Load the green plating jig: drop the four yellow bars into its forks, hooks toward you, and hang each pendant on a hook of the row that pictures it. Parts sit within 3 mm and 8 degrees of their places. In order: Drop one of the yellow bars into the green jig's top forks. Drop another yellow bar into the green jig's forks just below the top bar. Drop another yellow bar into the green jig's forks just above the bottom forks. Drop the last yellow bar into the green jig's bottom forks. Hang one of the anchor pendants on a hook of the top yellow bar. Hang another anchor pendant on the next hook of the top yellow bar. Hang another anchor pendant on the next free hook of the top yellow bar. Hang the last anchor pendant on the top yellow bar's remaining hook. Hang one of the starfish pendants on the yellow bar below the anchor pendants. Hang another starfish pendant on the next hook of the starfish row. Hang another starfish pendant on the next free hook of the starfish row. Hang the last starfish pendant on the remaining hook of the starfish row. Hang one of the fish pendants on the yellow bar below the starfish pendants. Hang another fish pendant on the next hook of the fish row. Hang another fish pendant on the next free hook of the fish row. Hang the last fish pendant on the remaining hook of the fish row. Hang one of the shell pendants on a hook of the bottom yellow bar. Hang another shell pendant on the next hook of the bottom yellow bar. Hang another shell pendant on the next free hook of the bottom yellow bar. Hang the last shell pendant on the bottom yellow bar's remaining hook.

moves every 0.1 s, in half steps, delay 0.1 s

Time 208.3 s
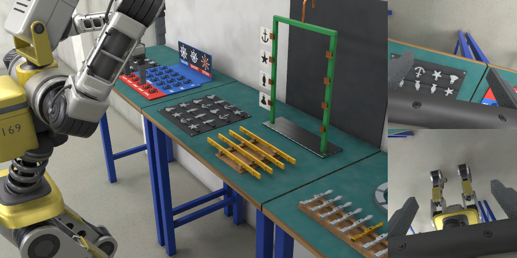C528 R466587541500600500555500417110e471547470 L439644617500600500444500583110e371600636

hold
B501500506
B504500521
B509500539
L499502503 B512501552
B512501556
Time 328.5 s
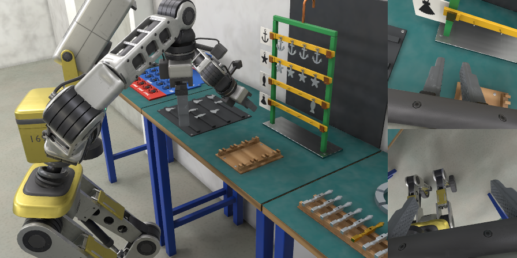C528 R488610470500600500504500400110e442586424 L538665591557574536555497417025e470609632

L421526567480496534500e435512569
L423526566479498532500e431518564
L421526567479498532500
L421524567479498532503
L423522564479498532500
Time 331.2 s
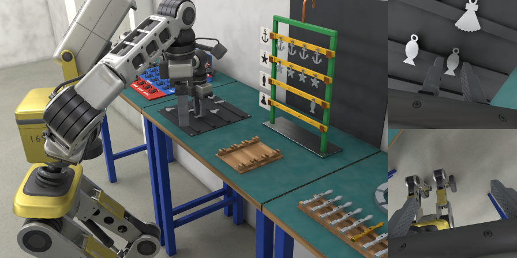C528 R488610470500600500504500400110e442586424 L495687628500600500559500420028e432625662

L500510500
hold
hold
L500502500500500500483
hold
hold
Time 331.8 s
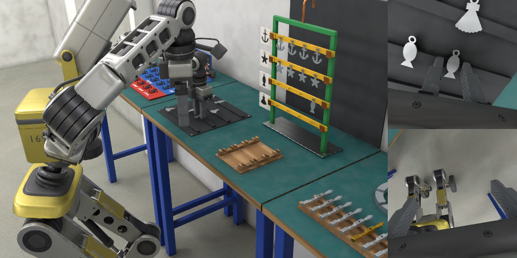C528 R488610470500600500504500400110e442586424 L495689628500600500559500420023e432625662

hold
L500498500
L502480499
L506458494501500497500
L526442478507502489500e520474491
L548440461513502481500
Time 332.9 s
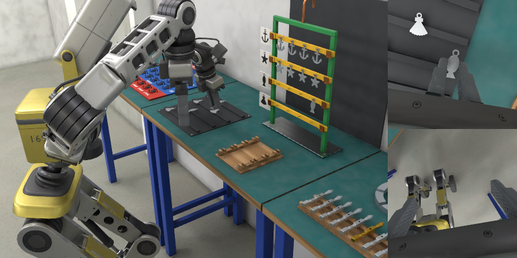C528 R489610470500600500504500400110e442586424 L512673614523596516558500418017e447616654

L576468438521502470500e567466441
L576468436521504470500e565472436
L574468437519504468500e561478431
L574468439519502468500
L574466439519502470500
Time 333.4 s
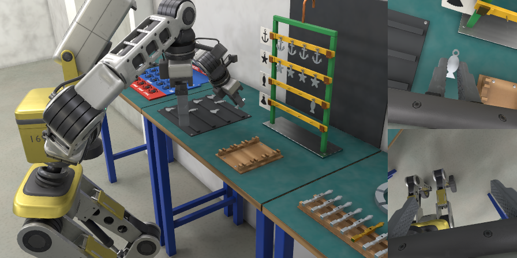C528 R489610470500600500504500400110e442586424 L533664597549581532556499417017e465608638

L574466437521504470500
L574466437521504468500
L573466435519502468500
L572466438519502470500
L571468442519504470500
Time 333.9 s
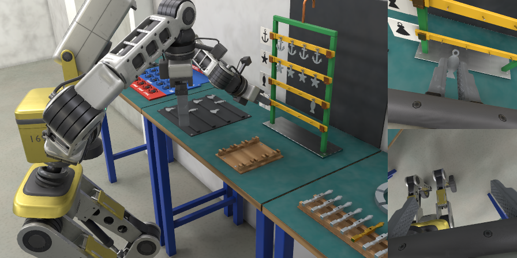C528 R488610470500600500504500400110e442586424 L553655580570557544554499416016e478606616

L569472449518504473500e521508419
L557484468514502480500
L542494486509500489500
L523500499
hold
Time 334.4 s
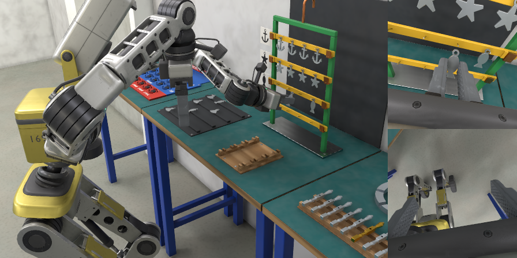C528 R489610470500600500504500400110e442586424 L570649569580534549552500415016e484610596

L501500502
hold
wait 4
L499500503
hold
L500500500
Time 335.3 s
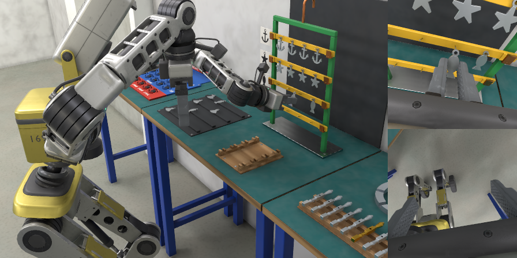C528 R488610470500600500504500400110e442586424 L570650569580535549552500415016e484610597

hold
L505502503
L515506508499502498500
L520508510
L518508509
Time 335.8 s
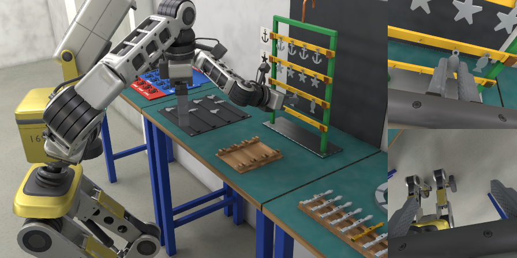C528 R488610470500600500504500400110e442586424 L572650570581534548552500414016e484610597

L515506508501500497500
L513506506504500492500
L511506507506500487500
L511506507509500484500
L510504505509500484500
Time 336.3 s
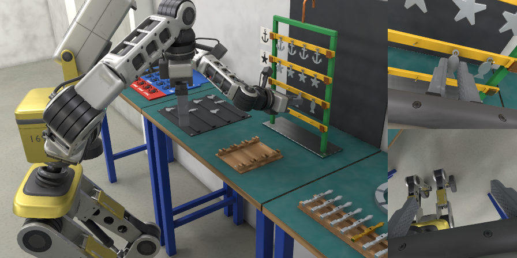C528 R488610470500600500504500400110e442586424 L576652572583527549552499414016e485613596

L508504504508500487500
L505502503506500492500
L503502501503500495500
L500500500
hold
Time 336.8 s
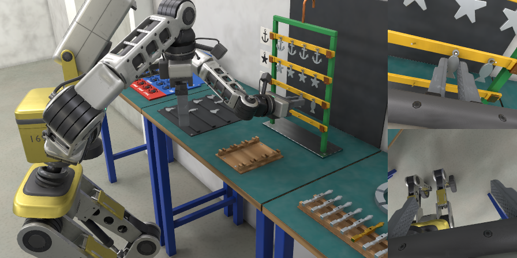C528 R488610470500600500504500400110e442586424 L577653573585517551552499414016e486616594

hold
L500500500500500500510
L500500500500500500508
hold
hold
L490498495
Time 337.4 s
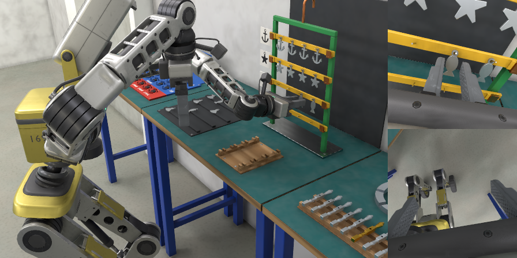C528 R488610470500600500504500400110e442586424 L577653573585517551552499414024e486616594

L474496486
L455498492498500507500
L439504514493500517500e486466547
L434514543487502525500e477460575
L438522565485504530500e469466595
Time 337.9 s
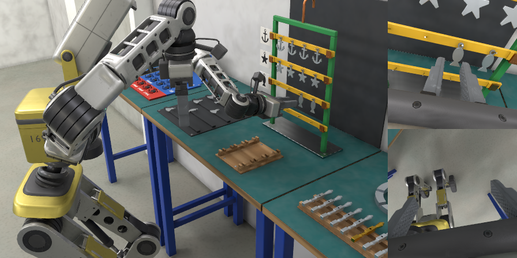C528 R489610470500600500504500400110e442586424 L568653572584523550551500414024e484612599

L442528579484504533500e461478604
L444530583482502534500e455486604
L445528582482502536500e449490598
L445528582482504536500
L446528584482504536500
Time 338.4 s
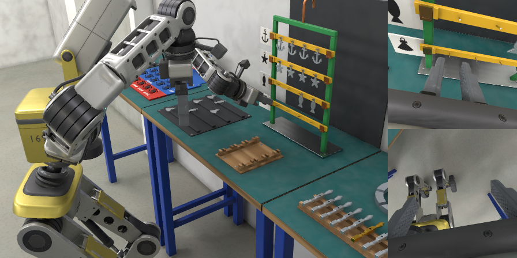C528 R488610470500600500504500400110e442586424 L552659592574553542548502412024e473606625

L446528584484502535500
L448526583484502535500
L448526583484504535500
L451524584482504534500
L451526586482504534500e443518545
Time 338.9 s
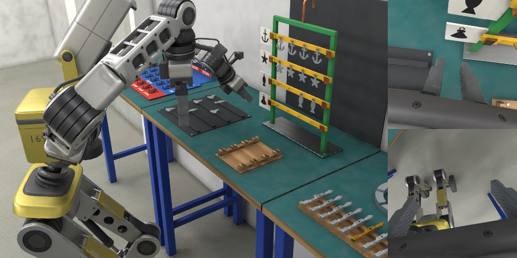C528 R488610470500600500504500400110e442586424 L538667614554579529544503410024e456609646

L453524586484504535500
L454524588484504535500
L454522588484504535503
L454522589484504535500
L457524586484504535500
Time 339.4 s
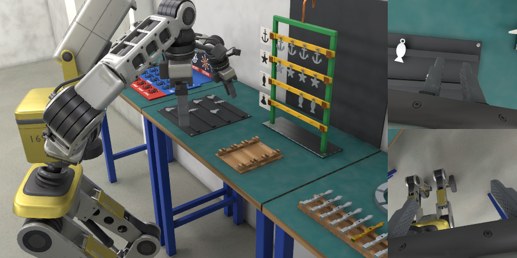C528 R488610470500600500504500400110e442586424 L525673638526596513540501408027e443615656

L458526582486504532500
L466528567487504525500e504504499
L477528546493502517500e508506497
L489522523497500510500e508506497
L494512508499500504500
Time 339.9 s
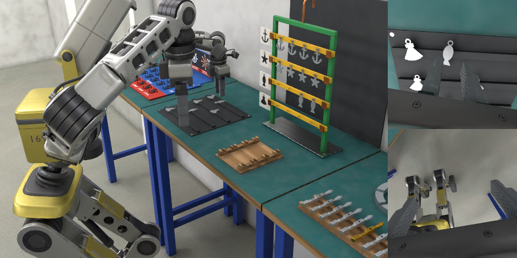C528 R488610470500600500504500400110e442586424 L515680657502600500537500407027e443618657

hold
L500500500
hold
hold
L503512501
L504526501
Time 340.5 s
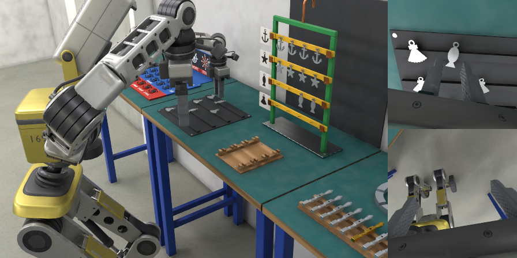C528 R488610470500600500504500400110e442587424 L515682658500600500537500407027e443619657

L504528501
L503522501
L500520500
L500518500e499516503
hold
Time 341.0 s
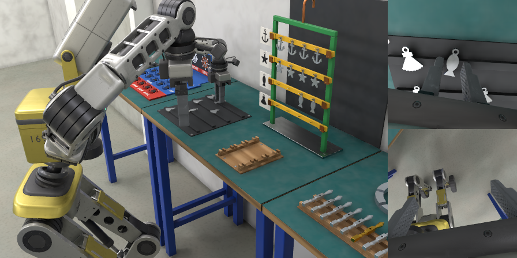C528 R488610470500600500504500400110e442586424 L516688658500600500537500407027e445621656

hold
L498502501
L498502501500500500484
hold
L500502500
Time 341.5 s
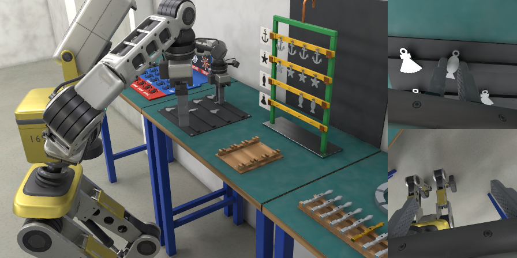C528 R488610470500600500504500400110e442586424 L515689658500600500537500407017e444622657

hold
L500490500
L501468497502500499500
L509448482504500492500
L521440457507498483500
L531446435513496475500
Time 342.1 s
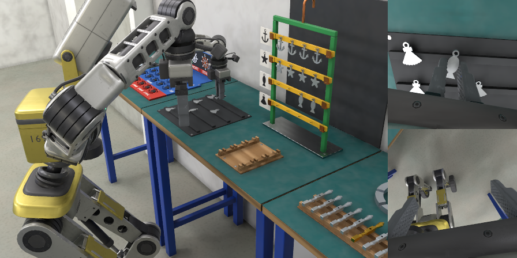C528 R488610470500600500504500400110e442586424 L517681655504600502538500407017e443621657

L536458420516496471500e497478497
L539468415515496470500
L541470414516496467500
L543470414516496465500
L543470414514496468500
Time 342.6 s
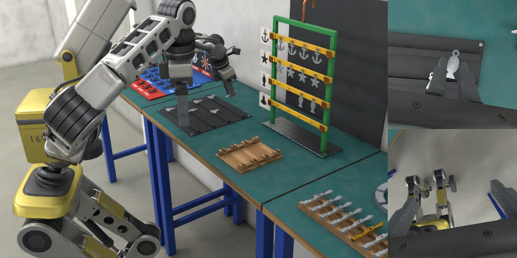C528 R488610470500600500504500400110e442587424 L527671634531594517542503409017e444616656

L543470416514496468500
L544468418516496467500e550470460
L546466417516496467500
L548466418516496467500
L549468420516496467500
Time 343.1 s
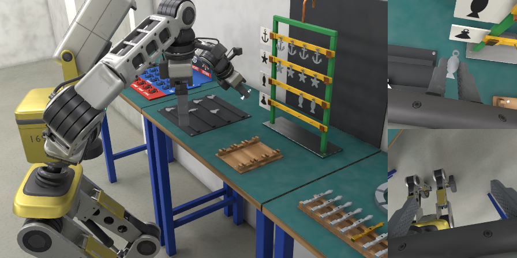C528 R488610470500600500504500400110e442586424 L539662611556577531546503411017e456609646

L550466422514496468500
L551466421514496468500
L552466423516496467500
L553466425516496467500e550492411
L553470431515496470500e544496411
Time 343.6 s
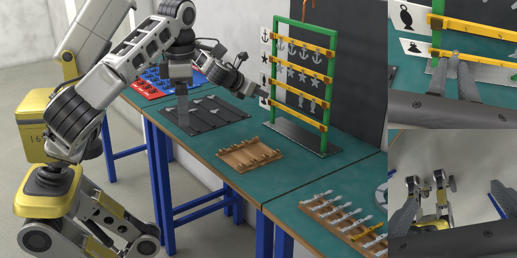C528 R489610470500600500504500400110e442586424 L552653590574551543550502413017e472606627

L547478446513498475500
L540490469509498482500
L528498488505500490500
hold
L503500501
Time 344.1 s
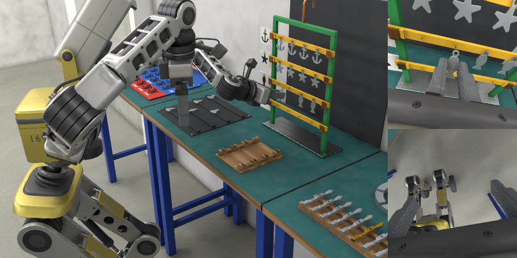C528 R489610470500600500504500400110e442586424 L563650580581534549551500414017e480607610

hold
hold
L508502506498498501500
L517504511497498499500
L519508513497498499500
L517508511
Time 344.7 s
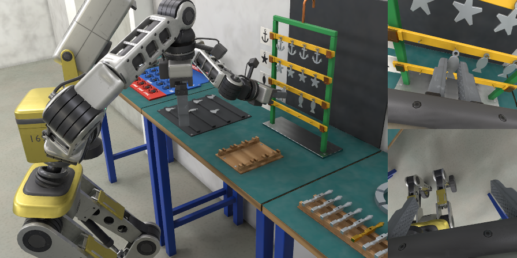C528 R488610470500600500504500400110e442586424 L565650581580534549552499415017e481608610

L513506508503500495500
L513506506508500491500
L513506506508500487500
L510506505509500484500
L508504504509500484500
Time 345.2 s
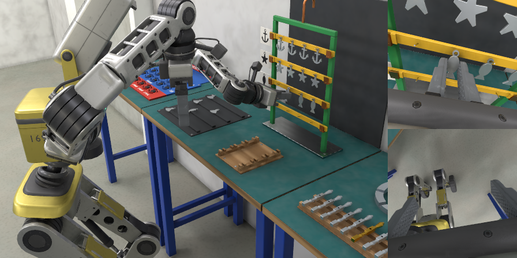C528 R489610470500600500504500400110e442586424 L569652584582528550553499415017e482611609

L505502503508500487500
L503502503
hold
hold
hold
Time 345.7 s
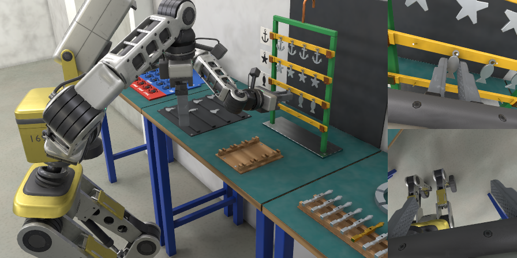C528 R488610470500600500504500400110e442586424 L570653585584517552552499415017e483613608

L500500500500500500510
L500500500500500500508
hold
hold
L492498494
L474494486
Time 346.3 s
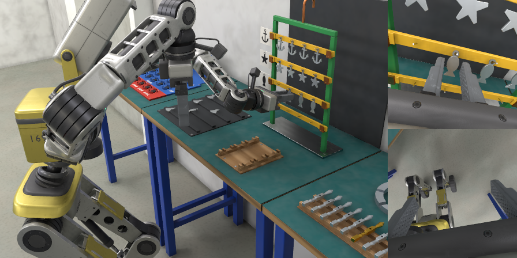C528 R488610470500600500504500400110e442586424 L570653585584517552553499415025e483613608

L451496487497500505500
L434504504492500513500e482472534
L429514526487500523500
L429524547482502529500
L431530557482502534500
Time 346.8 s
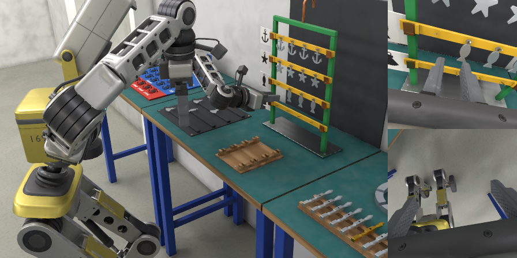C528 R488610470500600500504500400110e442586424 L557653585582528550552499415025e479608615

L432530561482500534500
L431528559480500534500
L431528559480500534500
L431528559482502534500
L431528557482502534500
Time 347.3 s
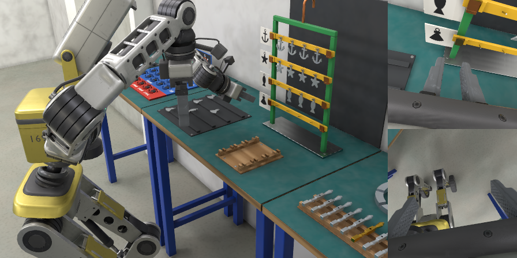C528 R488610470500600500504500400110e442586424 L538661600569559541551500414025e465607637

L429528558482500534500
L429526558482500534500e426516557
L429526558482500534500e426520550
L428526556480500534500e428526543
L428526556482500534500
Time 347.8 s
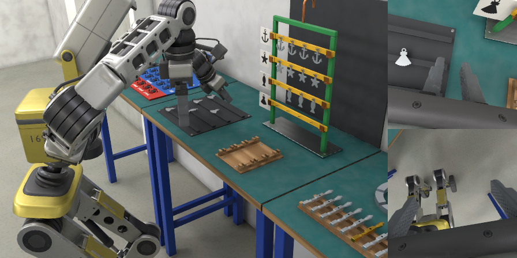C528 R488610470500600500504500400110e442586424 L517669617545585526550500413025e442613656

L429522558481502532500
L429522558482502534503
L429522558482500534500
L429524554482500534500
L433526552483502531500
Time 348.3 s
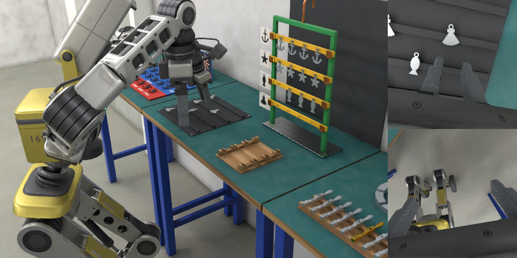C528 R488610470500600500504500400110e442586424 L500674631520597511549500413028e427622662

L445528544487502525500
L462530530491500518500
L480524515495500510500
L491512505
hold
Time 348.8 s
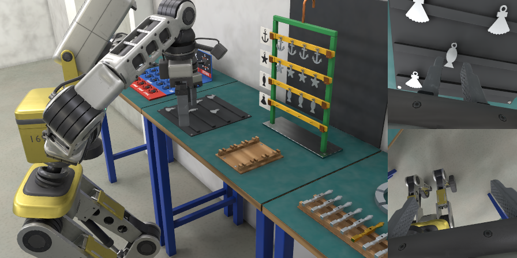C528 R488610470500600500504500400110e442586424 L487681641500600500548500412028e419628664

hold
hold
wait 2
L502500499
hold
hold
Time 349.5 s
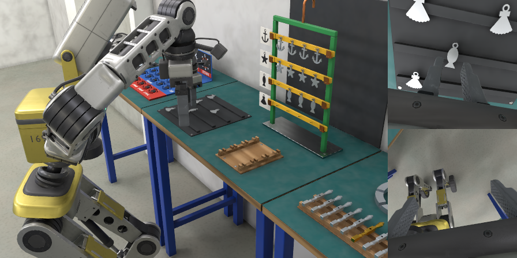C528 R488610470500600500504500400110e442586424 L487681641500600500548500412028e419628664

hold
L500512500
L500524500
L501528502
L500526500
L500522500
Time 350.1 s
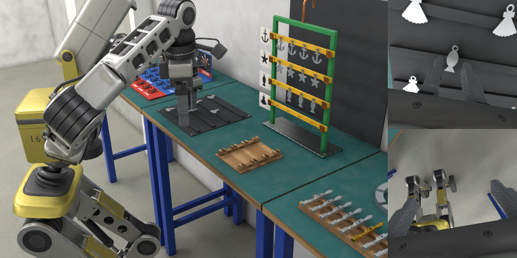C528 R488610470500600500504500400110e442586424 L487685641500600500548500412028e419628664

L500516500
L500508500
hold
hold
L500502500500500500483
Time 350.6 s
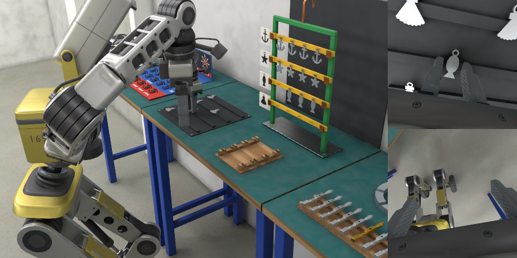C528 R488610470500600500504500400110e442586424 L487689641500600500548500412028e419629664

hold
hold
hold
L500498500
L502480499
L507456496501500497500
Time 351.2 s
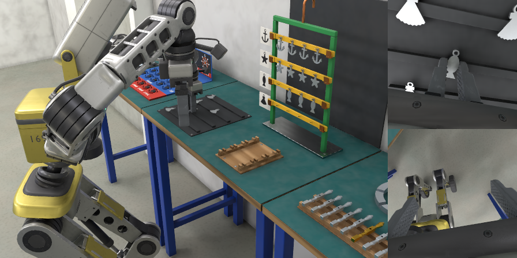C528 R489610470500600500504500400110e442586424 L487688641500600500548500412017e419629664

L525442481507498489500
L546440467513498481500
L559452457516500473500
L567464450517500469500
L571470448519500468500
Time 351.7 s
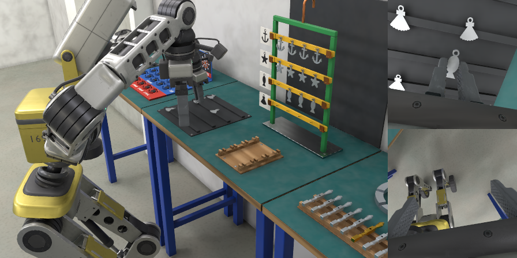C528 R488610470500600500504500400110e442586424 L499674632519598511549501413017e427623663

L571472448519498468500
L569470449516498467500e557464476
L569468449516500467500
L569468447519500468500
L569470447519500468500
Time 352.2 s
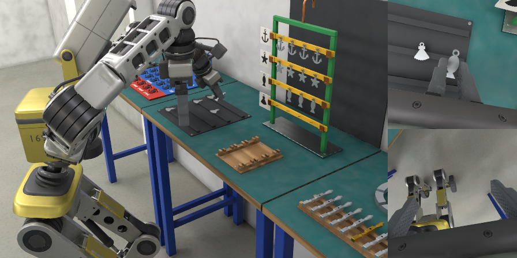C528 R488610470500600500504500400110e442586424 L518666618545585528550501414017e444614655

L567468448517500469500
L567466448517500469500
L567466448519498468500
L567466448518498466500e561476437
L567464448518500466500
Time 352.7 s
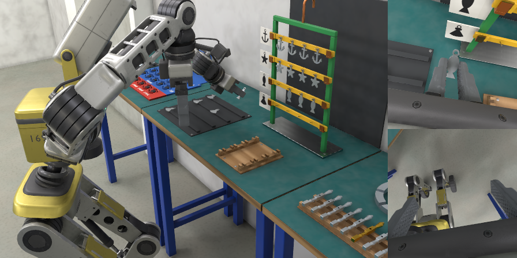C528 R489610470500600500504500400110e442586424 L536657604567562541552501414017e462608641

L567464448519500468500
L566468450518500471500
L562474458516500473500
L553484476512500479500
L541496490506500487500
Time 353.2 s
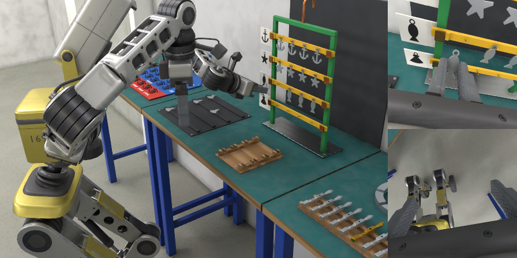C528 R488610470500600500504500400110e442586424 L552650592579538548552501415017e473606627

L523500499
L506500500
hold
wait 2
L508502506499500498500
L517506511
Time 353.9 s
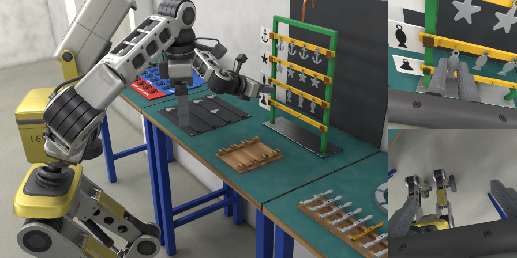C528 R488610470500600500504500400110e442586424 L556650592580535549552500415017e475608623

L519508513
L516508509501500497500
L513508506503500495500
L513508506505500490500
L511506507508500487500
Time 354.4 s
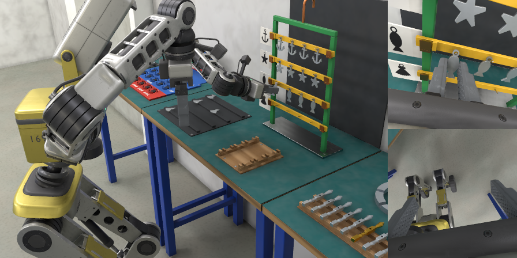C528 R488610470500600500504500400110e442586424 L561651595581531549552499415017e476610623

L510504505509500484500
L508502504509500484500
L506504504509500489500
L503502503504500494500
hold
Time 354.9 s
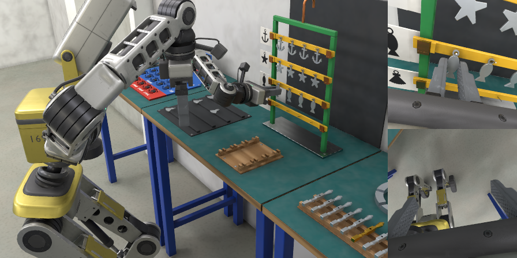C528 R489610470500600500504500400110e442586424 L563653596584518551552499414017e478613621

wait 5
L501500502
hold
hold
hold
L500500500500500500510
L500500500500500500508
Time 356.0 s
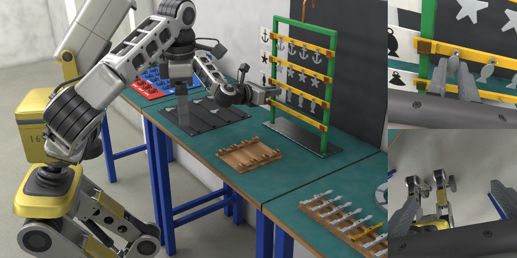C528 R488610470500600500504500400110e442586424 L563653596584517551552499415027e478613621

hold
hold
L489498493
L473496484e499488496
L457498485495498504500
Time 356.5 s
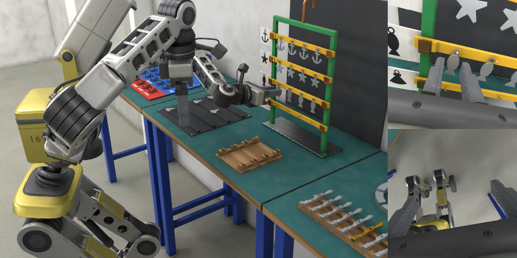C528 R489610470500600500504500400110e442586424 L561652595584517551552499415025e478613621

L444504498490498514500
L444514515484498522503
L451524531480496528500
L457528540479496530504
L458528544479496530500
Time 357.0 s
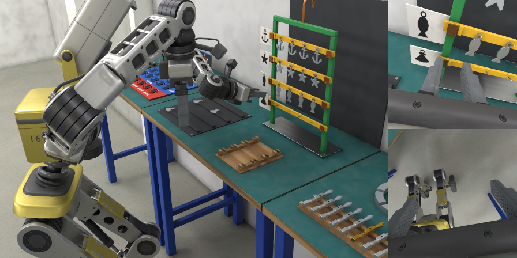C528 R488610470500600500504500400110e442586424 L548656598578538549554498416030e473610629

L457528542477496531500
L457528542477496531500
L457528542479496530503
L457528542479496530500
L457526540477496531500
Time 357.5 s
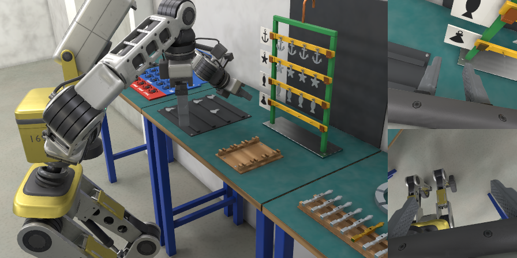C528 R488610470500600500504500400110e442586424 L536663610562567541558496418033e461611643

L455526541477496531500
L457526540479496530504e458506531
L457526540479496530500
L456524538479496530500
L454524539479496530500
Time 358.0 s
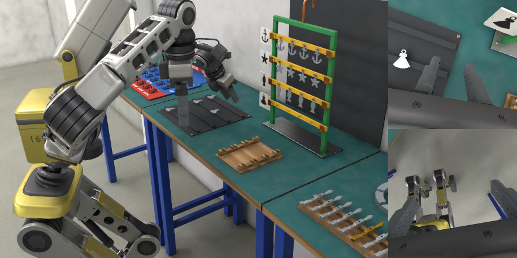C528 R488610470500600500504500400110e442587424 L524670620538589526562497421037e450614652

L454522539479496530503
L454522539477496531500
L454524539479496530500
L456526538481496530500
L463528529483496525500
